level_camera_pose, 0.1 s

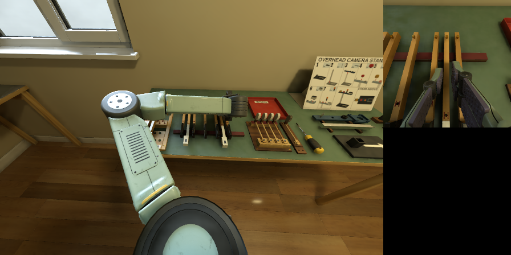R 167 446 535, 3 69 72, 100 0 -5, 16. Camera 517, 0 73 69, 100 0 0
R542612384503569572600500495016

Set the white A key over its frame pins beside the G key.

R542613384503570571600500495016
